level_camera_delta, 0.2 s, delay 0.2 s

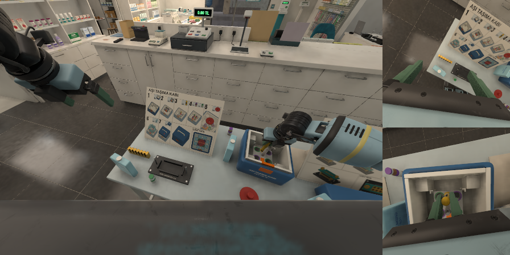R 374 510 370, 8 95 31, 97 -1 -23, 17. L -299 222 310, 0 91 42, 100 0 -1, 110. Base. Head 0 47. Camera 619, 0 73 68, 100 0 0

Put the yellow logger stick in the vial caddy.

R501510498500500500494
